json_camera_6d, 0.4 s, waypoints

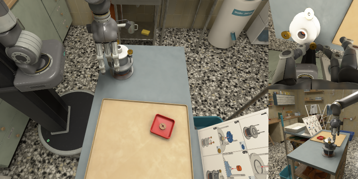R -111 -163 727, 2 53 85, 10 84 -53, 23, tips 0 -25 176, 30 94 176, 0 21 178, -30 95 176. Camera 1563, -2 -53 -85
{"arm": {"position": [-0.111, -0.163, 0.727], "rotation": [0.995, -0.092, 0.036, 0.097, 0.843, -0.529], "gripper": 0.023, "thumb": [0.000, -0.025, 0.176], "index": [0.030, 0.094, 0.176], "middle": [0.000, 0.021, 0.178], "ring": [-0.030, 0.095, 0.176]}}

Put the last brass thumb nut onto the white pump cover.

{"arm": {"position": [-0.111, -0.163, 0.728], "rotation": [0.995, -0.092, 0.037, 0.098, 0.843, -0.529], "gripper": 0.030, "thumb": [0.000, -0.028, 0.176], "index": [0.030, 0.109, 0.168], "middle": [0.000, 0.025, 0.178], "ring": [-0.030, 0.109, 0.169]}}
